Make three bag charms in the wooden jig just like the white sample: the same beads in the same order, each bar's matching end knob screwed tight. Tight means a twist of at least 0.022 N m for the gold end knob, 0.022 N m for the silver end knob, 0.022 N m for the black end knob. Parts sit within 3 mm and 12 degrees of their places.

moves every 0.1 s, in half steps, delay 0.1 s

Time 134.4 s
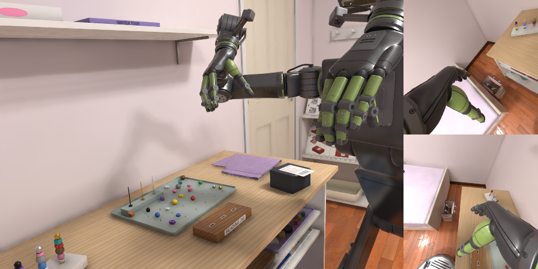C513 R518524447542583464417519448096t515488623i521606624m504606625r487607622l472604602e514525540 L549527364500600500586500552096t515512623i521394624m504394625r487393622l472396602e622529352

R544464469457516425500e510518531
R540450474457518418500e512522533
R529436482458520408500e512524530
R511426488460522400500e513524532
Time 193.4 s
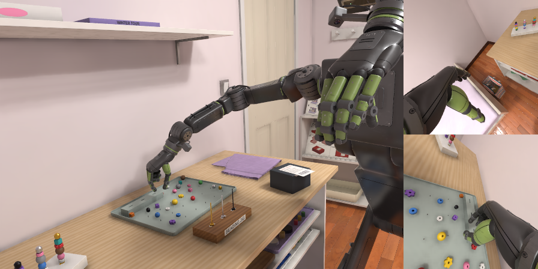C513 R451613525499600504407501464011t515528624i515565625m507543574r490540566l479539559e534540573 L549527365500600500586500552096t515512623i521394624m504394625r487393622l472396602e622529352

R498514494492506498500
R500506500497504499500
R503500501
hold
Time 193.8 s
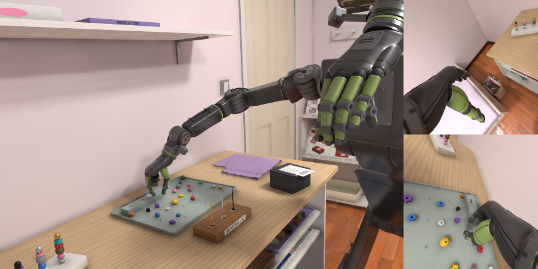C513 R450615524501600501405501467011t515528624i515565625m507543574r490540566l479539559e533541572 L549527365500600500586500552096t515512623i521394624m504394625r487393622l472396602e622529352

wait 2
R503490498498500501500
R502482496
R500474486
R498474475
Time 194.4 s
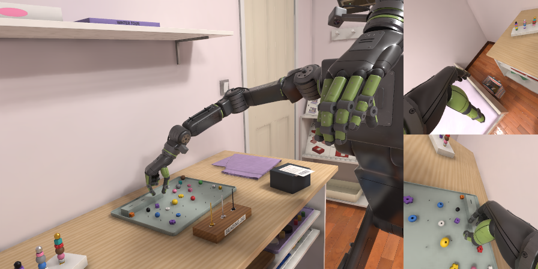C513 R450613523500600500405500467011t515528624i515565625m507543574r490540566l479539559e533540572 L549527365500600500586500552096t515512623i521394624m504394625r487393622l472396602e622529352

R496492467
R496512467
R498518478
R501516490
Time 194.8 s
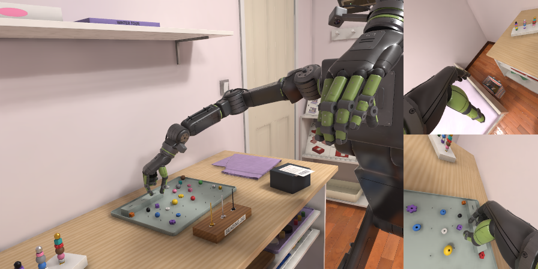C513 R449613517500600500405500467011t515528624i515565625m507543574r490540566l479539559e531543568 L549527364500600500586500552096t515512623i521394624m504394625r487393622l472396602e622529352

R503508498
R503502501
hold
hold
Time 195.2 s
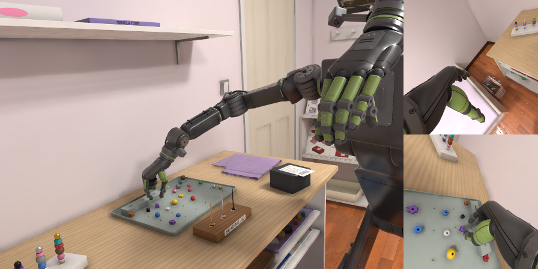C513 R449615517500600500405500467011t515528624i515565625m507543574r490540566l479539559e531544568 L549527365500600500586500552096t515512623i521394624m504394625r487393622l472396602e622529352

hold
R502508499500496500500
R503520501500490500500
R504528500500488500500
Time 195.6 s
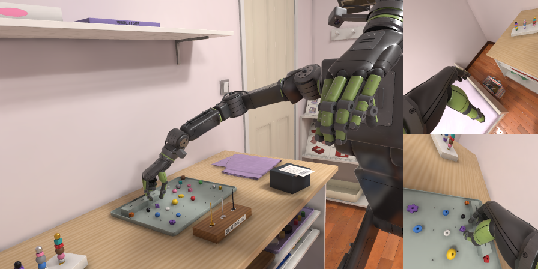C513 R449618516501600500407501464011t515528624i515565625m507543574r490540566l479539559e531545567 L549527365500600500586500552096t515512623i521394624m504394625r487393622l472396602e622529352

R502528499501490502500
R503522498501492502500
R504512500
R503504501500500500500
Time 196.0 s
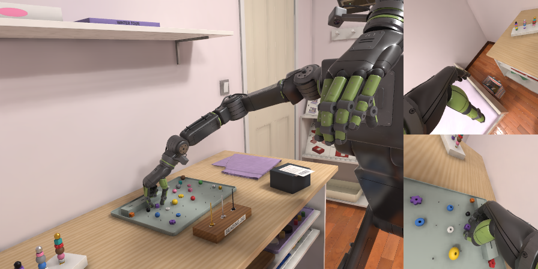C513 R449623516500600501409500459011t515528624i515565625m507543574r490540566l479539559e530547566 L549527365500600500586500552096t515512623i521394624m504394625r487393622l472396602e622529352

hold
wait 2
Rt500505500i500496500
hold
Ri500496500
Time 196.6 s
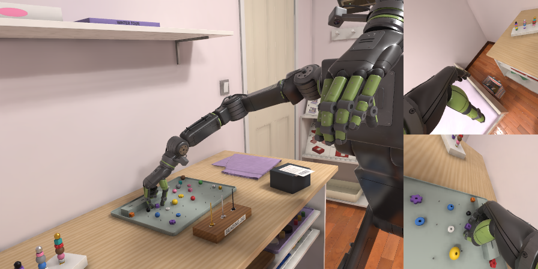C513 R449623516500600501409500459008t515530624i515564625m507543574r490540566l479539559e530547566 L549527365500600500586500552096t515512623i521394624m504394625r487393622l472396602e622529352

Rt500504500i501496500
Rt500504500i501496500
Rt500504500i501495500
Rt500502499i500497499
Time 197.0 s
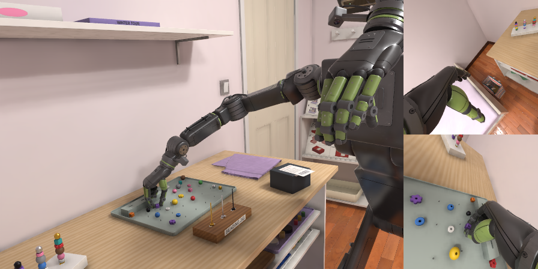C513 R449623517500600501409500459003t515534625i516560626m507543574r490540566l479539559e530547566 L549527365500600500586500552096t515512623i521394624m504394625r487393622l472396602e622529352

Rt501506497i501493497m500500497r500500498l500500498
Rr500500497
Rt501509498i501493498m500500497l500500497
Rm500500497r500500497
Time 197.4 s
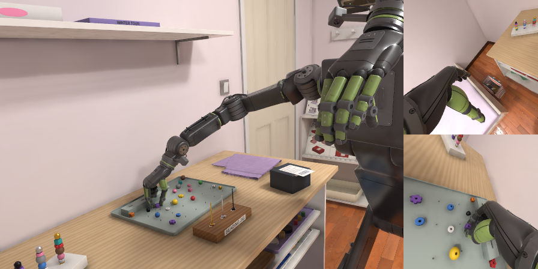C513 R449623517500600501409500459002t515534624i516559625m507543571r491540563l479539557e530547566 L549527365500600500586500552096t515512623i521394624m504394625r487393622l472396602e622529352

R502492499m500500497r500500497l500500498
R502486499t501507498m500500497l500501498
R508476495500498500500i501492498m500500497r499500497l500501498
R519466488500494500500
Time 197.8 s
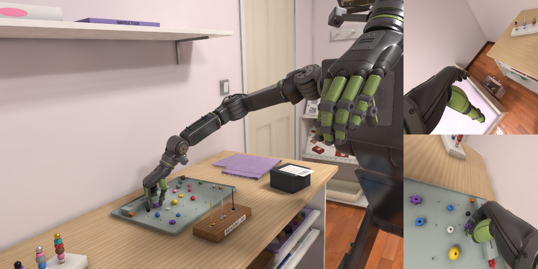C513 R449622516500600501409501459002t515535624i516560625m507544568r491540560l479540555e531546567 L549527365500600500586500552096t515512623i521394624m504394625r487393622l472396602e622529352

R535458477500488500500m500500497r500501498l500501498
R554454466500484500500
R574450453500482500500e513464527
R591448442500480500500m500501499r500501499e516466528
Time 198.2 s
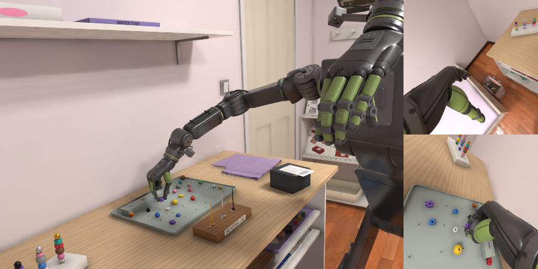C513 R458613511500600501413500451002t515535624i516559626m507544565r490541558l478541553e533540572 L549527365500600500586500552096t515512623i521394624m504394625r487393622l472396602e622529352

R600446434500480500500
R605448433499480498500
R604448432499480498500
R604452432499480498500
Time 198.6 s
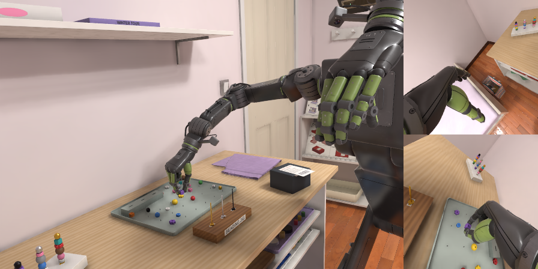C513 R479602497500600500421500439002t515535624i516559626m507545564r490542557l478541552e536536577 L549527365500600500586500552096t515512623i521394624m504394625r487393622l472396602e622529352

R598458435499480498500
R589466443500480500500
R574476453502480499500
R559486462501482497500
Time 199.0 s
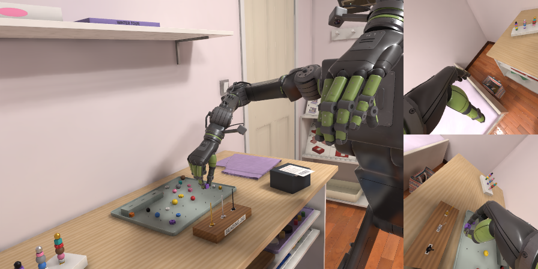C513 R501594483500600501432500427002t515535624i516559626m507545564r490542557l478541552e535536575 L549527364500600500586500552096t515512623i521394624m504394625r487393622l472396602e622529352

R540494474499486498500
R524502485500490500500
R513506491500494500500
R508504497
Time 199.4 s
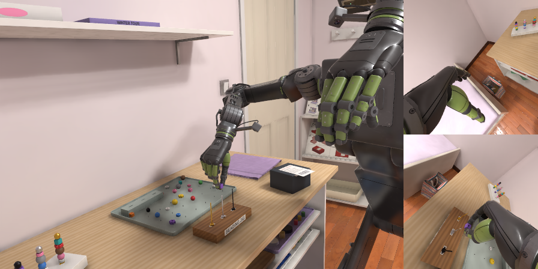C513 R506594480500600501438501422002t515535624i516559626m507545564r490542557l478541552e534538574 L549527364500600500586500552096t515512623i521394624m504394625r487393622l472396602e622529352

hold
R501500502
hold
hold
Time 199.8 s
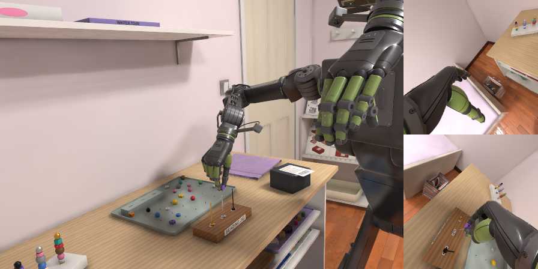C513 R507594480500600500438500421002t515535624i516559626m507545564r490542557l478541552e534538574 L549527364500600500586500552096t515512623i521394624m504394625r487393622l472396602e622529352

hold
R503500501
R503504501
R503508501
R500508500
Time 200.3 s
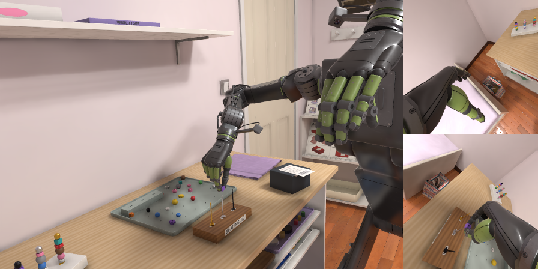C513 R507596480500600501438501421002t515535624i516559626m507545564r490542557l478541552e534538574 L549527364500600500586500552096t515512623i521394624m504394625r487393622l472396602e622529352

R500508500
R503508501
R503508501
R503508501
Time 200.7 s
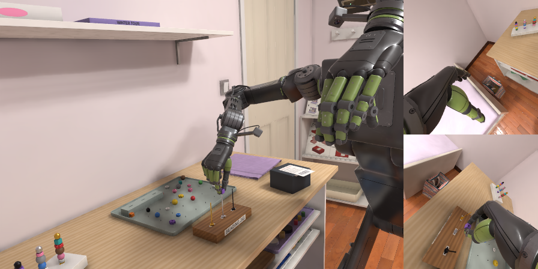C513 R507598480500600500438501421002t515535624i516559626m507545564r490542557l478541552e534539574 L549527364500600500586500552096t515512623i521394624m504394625r487393622l472396602e622529352

R503508501
R503508501
R502508499
R502508499
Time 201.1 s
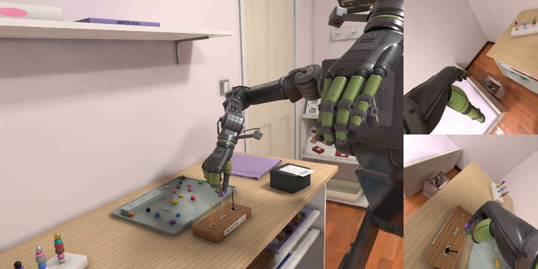C513 R507600480500600500438501421002t515535624i516559626m507545564r490542557l478541552e534540574 L549527364500600500586500552096t515512623i521394624m504394625r487393622l472396602e622529352

R501508502
R501508502
R503510501
R503510501
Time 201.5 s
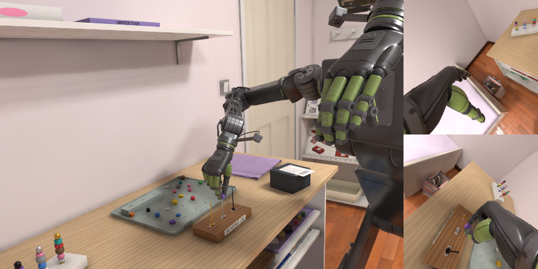C513 R507603480500600500438500421002t515535624i516559626m507545564r490542557l478541552e534541573 L549527364500600500586500552096t515512623i521394624m504394625r487393622l472396602e622529352

R503508501
R502508499
R502508499
R501508502
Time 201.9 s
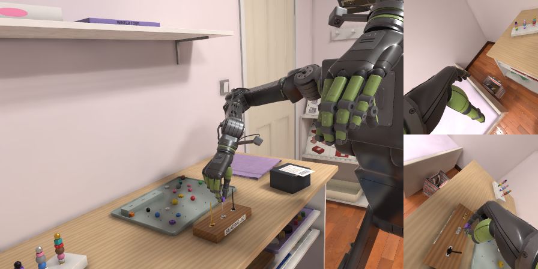C513 R507605480500600500438500421002t515535624i516559626m507545564r490542557l478541552e534542573 L549527364500600500586500552096t515512623i521394624m504394625r487393622l472396602e622529352

R503508501
R503510501
hold
hold
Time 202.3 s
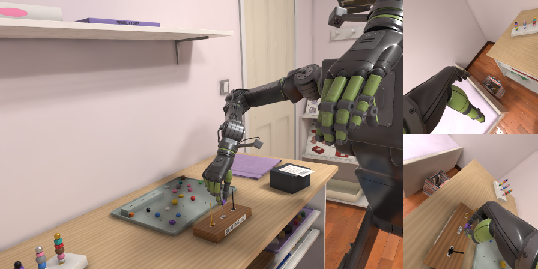C513 R507607480500600501438501421002t515535624i516559626m507545564r490542557l478541552e534542573 L549527364500600500586500552096t515512623i521394624m504394625r487393622l472396602e622529352

R502498499
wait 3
Rt500504499i500496499
R501496502t499500500i500499500
R501490502t500498500i500502500
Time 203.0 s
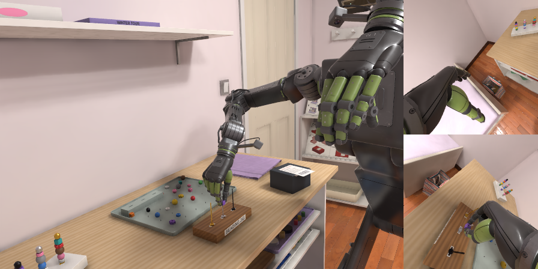C513 R507607480500600500438501421003t515534624i516560626m507545564r490542557l478541552e534542573 L549527364500600500586500552096t515512623i521394624m504394625r487393622l472396602e622529352

R503482501t500496500i499504500
R503468501t501492500i500508500m500500502r500500502l500500502
R502458506m500498504r500498503
R497460528500508500500t500496500i500504500m500499503r500499506l501497503
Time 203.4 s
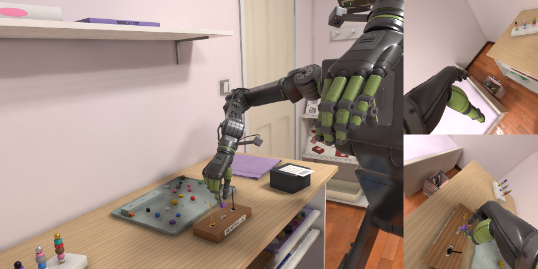C513 R507602480500600500438500421012t515528624i515565626m507545565r490541558l478541553e535540574 L549527364500600500586500552096t515512623i521394624m504394625r487393622l472396602e622529352

R492468558500518500500m500498505l501498503
R485486592500530500500r500500504l500500503
R481502612500538500500m499499504l500500503
R479512620500540500500r500500502
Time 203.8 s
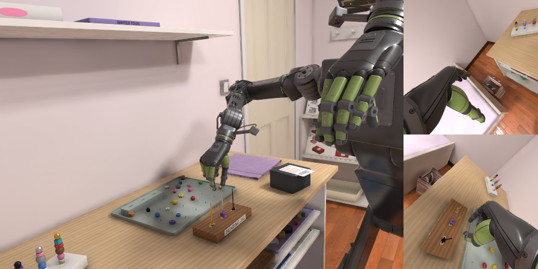C513 R504598495500600500426500433014t515526624i515568626m507542571r490540564l479540557e544528584 L549527364500600500586500552096t515512623i521394624m504394625r487393622l472396602e622529352

R479516620500540500500m500500502
R478520621500542500500m500501502l500500501
R478520618500542500500e541456519
R481520619500542500500e539466516
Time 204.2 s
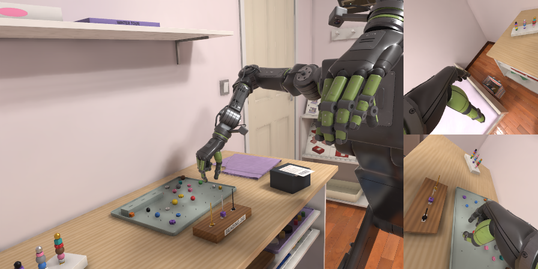C513 R498602521500600500409500458014t515526624i515568626m506542573r490540566l479539559e554515590 L549527365500600500586500552096t515512623i521394624m504394625r487393622l472396602e622529352

R480520617500540500500m500501501e535476513
R481524619502540499500e523484507
R480522617501542502500
R485524602501542502500
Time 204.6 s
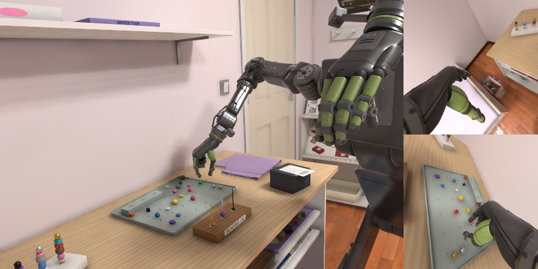C513 R493607546501600500401501488015t515526624i515568626m506543574r490540566l478539559e560511593 L549527365500600500586500552096t515512623i521394624m504394625r487393622l472396602e622529352

R487522587501542502500
R490522566502538499500
R492520548502532499500
R496516527501524502500
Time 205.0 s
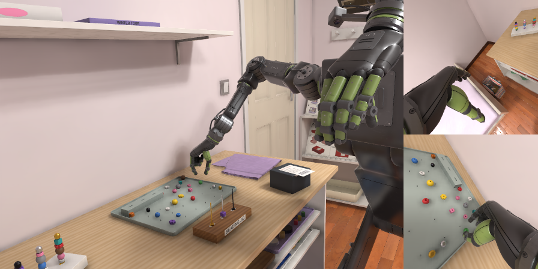C513 R490612564501600500401501517015t515526624i515568626m506543574r490540566l478539559e559513593 L549527365500600500586500552096t515512623i521394624m504394625r487393622l472396602e622529352

R499510513501516502500
R502504503500508500500
R503502501500504500500
hold
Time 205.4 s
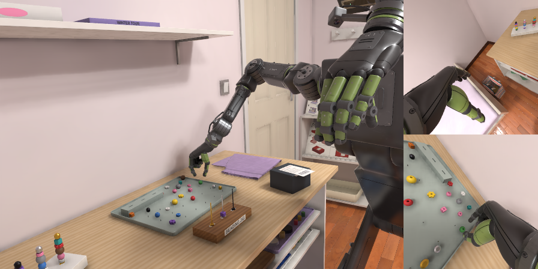C513 R489615566500600500404500527015t515526624i515568626m506543574r490540566l478539559e558514592 L549527365500600500586500552096t515512623i521394624m504394625r487393622l472396602e622529352

hold
hold
R503508501
R503520501
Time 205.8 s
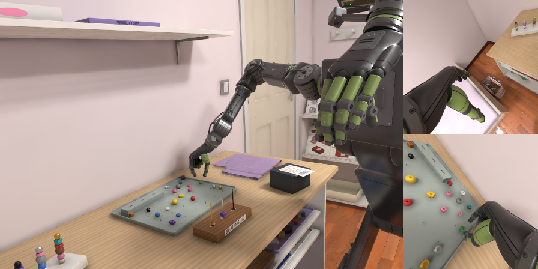C513 R489616566500600500404500528015t515526624i515568626m506543574r490540566l478539559e558515592 L549527365500600500586500552096t515512623i521394624m504394625r487393622l472396602e622529352

R503528501
R502528499
R503522498
R503512498
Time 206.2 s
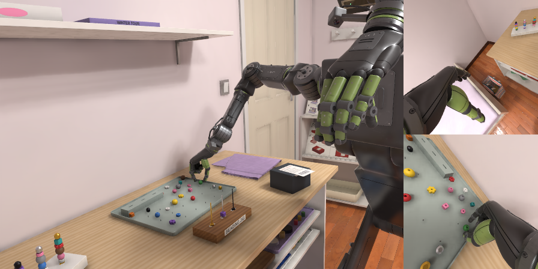C513 R489622566500600500404500527015t515526624i515568626m506543574r490540566l478539559e555518591 L549527365500600500586500552096t515512623i521394624m504394625r487393622l472396602e622529352

R502504499
hold
hold
Rt500505500i500493500
hold
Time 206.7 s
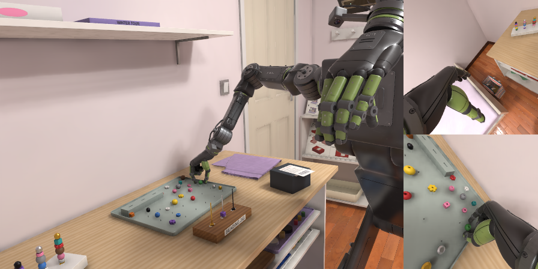C513 R489623566500600500404500528015t515526624i515568626m506543574r490540566l478539559e554518591 L549527365500600500586500552096t515512623i521394624m504394625r487393622l472396602e622529352

Rt500505500i501493499
Rt500504500i501492499
Rt500504500i501495500
Rt500503499i500496499
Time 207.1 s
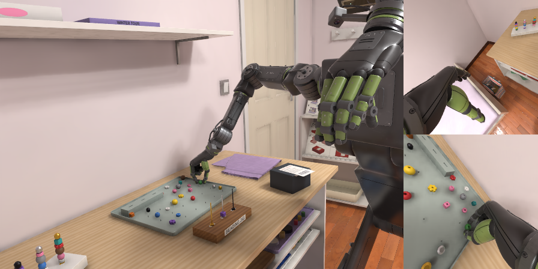C513 R489623566500600500404500527006t515531625i516560626m506543574r490540566l478539559e554518591 L549527365500600500586500552096t515512623i521394624m504394625r487393622l472396602e622529352

R504498500t501507497i501493497m500500497r500500497l500500498
Rl501500497
Rt500509498i501491498m500500497
Rm500500497r500500497l501501498
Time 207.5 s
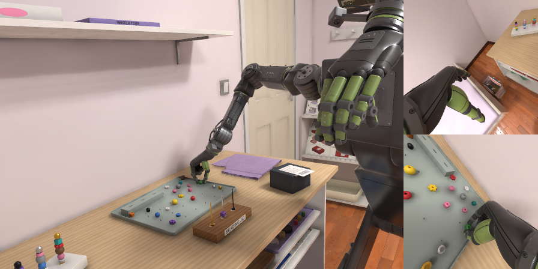C513 R489623566500600500404500527005t516531624i516559625m507544572r491540563l479539557e555518591 L549527365500600500586500552096t515512623i521394624m504394625r487393622l472396602e622529352

Rm500500497l500500498
Rm500500497r499500497l500500498
Rm500500497r499500497l500500498
hold
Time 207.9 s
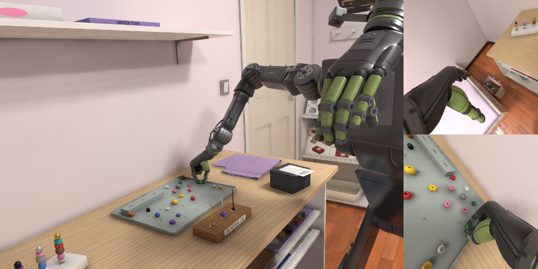C513 R489623566500600500404500527005t515531625i516559626m507544568r490540560l479540555e555518591 L549527365500600500586500552096t515512623i521394624m504394625r487393622l472396602e622529352

R502490499m500500497r500501498l500501498
R503482498500498500500
R506472487500492500500
R512466474500482500500m500501499r500502499l500501499
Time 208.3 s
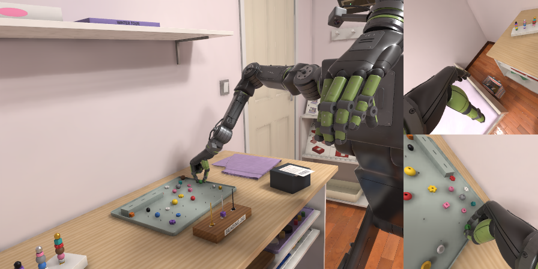C513 R490621566501600500404500526005t515531625i516559626m507544565r490541558l478541553e556517592 L549527365500600500586500552096t515512623i521394624m504394625r487393622l472396602e622529352

R518460453500472500500
R525456432500462500500
R532454409500458500500
R538454395500458500500
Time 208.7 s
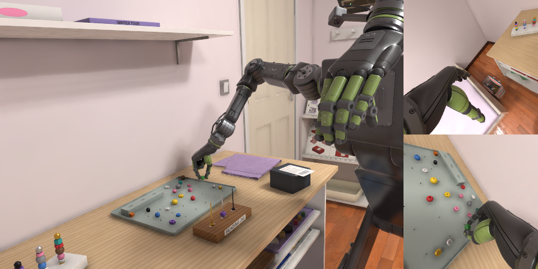C513 R494613554500600500400500504006t515532625i516559626m507545565r490543557l478542552e559512592 L549527365500600500586500552096t515512623i521394624m504394625r487393622l472396602e622529352

R541454389500458500500
R541456389500458500500
R541458386500458500500
R541458386500460500500
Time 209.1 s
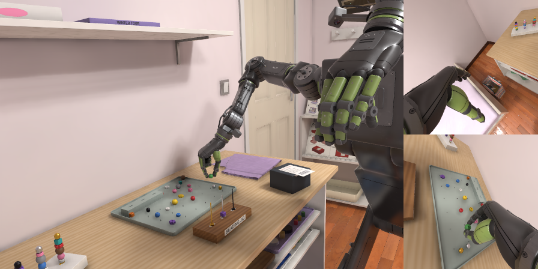C513 R502603531500600501404500473006t515532625i516559626m507545565r490543557l478542552e557513592 L549527365500600500586500552096t515512623i521394624m504394625r487393622l472396602e622529352

R541460386499460498500
R541462386497458499500
R537470398498458501500
R531476411500458500500
